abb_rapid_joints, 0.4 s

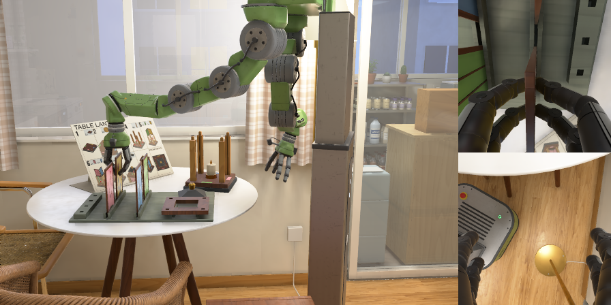R joints 90 -56 60 82 158 118 110, 158 -363 767, 30 18 -94, 52 -86 0, 126, tips 18 -74 147, 18 74 147, -18 74 147, -18 -74 147. L joints -10 43 15 33 36 -111 -116, 654 97 854, 0 0 -100, 95 32 0, 0, tips 18 5 146, 18 -9 146, -18 -8 146, -18 6 145. Torso joints 735. Base. Camera -265 1619 1295, 30 -93 -21, -95 -30 0
T_ROB_R: MoveAbsJ [89.6,-56.1,60.1,81.7,157.7,118.1,109.6], vmax, fine, tool0;
T_ROB_R: g_MoveTo 126.1;
T_ROB_R: Set_thumb [18.4,-73.9,146.7];
T_ROB_R: Set_index [18.4,73.7,146.7];
T_ROB_R: Set_middle [-18.4,73.7,146.7];
T_ROB_R: Set_ring [-18.4,-73.7,146.7];
T_ROB_L: MoveAbsJ [-10.0,42.5,15.4,32.9,35.8,-110.6,-115.6], vmax, fine, tool0;
T_ROB_L: g_MoveTo 0.0;
T_ROB_L: Set_thumb [18.4,5.4,145.5];
T_ROB_L: Set_index [18.4,-8.6,145.7];
T_ROB_L: Set_middle [-18.4,-8.1,146.1];
T_ROB_L: Set_ring [-18.4,6.0,145.5];
Set_torso [735.5];
Set_base [0.0,0.0,0.0];

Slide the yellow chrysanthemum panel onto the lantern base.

T_ROB_R: MoveAbsJ [89.7,-56.1,60.1,81.6,157.7,118.1,109.6], vmax, fine, tool0;
T_ROB_R: Set_middle [-18.4,73.6,146.7];
T_ROB_R: Set_ring [-18.4,-73.6,146.7];
T_ROB_L: MoveAbsJ [-11.5,36.3,30.5,34.4,44.5,-126.2,-98.0], vmax, fine, tool0;
T_ROB_L: Set_thumb [18.4,-22.3,126.5];
T_ROB_L: Set_index [18.4,31.6,116.3];
T_ROB_L: Set_middle [-18.4,32.8,115.1];
T_ROB_L: Set_ring [-18.4,-33.0,115.4];
Set_base [-0.1,0.0,0.0];
